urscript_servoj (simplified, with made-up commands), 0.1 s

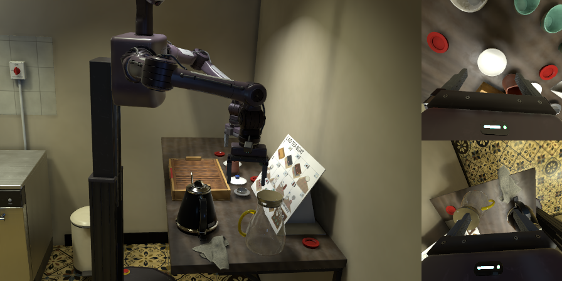R joints 105 69 -115 87 -79 5 18, 475 -449 1115, 0 0 -100, -100 1 0, 98. L joints 76 57 -107 88 -60 -7 -21, 458 341 953, 0 1 -100, 64 -77 -1, 110. Torso joints 929. Base. Camera 379 -1665 1640, -2 95 -31, 100 4 6
right: servoj([1.8241, 1.2085, -2.0057, 1.5202, -1.3712, 0.0923, 0.3086])
right: rq_move(27)
left: servoj([1.3223, 1.0014, -1.8741, 1.5287, -1.0528, -0.1180, -0.3642])
left: rq_move(0)
set_torso([0.929])
set_base([0.000, 0.000, 0.0000])

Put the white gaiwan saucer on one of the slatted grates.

right: servoj([1.8238, 1.2066, -2.0057, 1.5182, -1.3712, 0.0932, 0.3085])
left: servoj([1.2838, 0.9811, -1.8779, 1.4903, -1.0067, -0.1204, -0.3734])
set_base([0.000, 0.000, -0.0005])
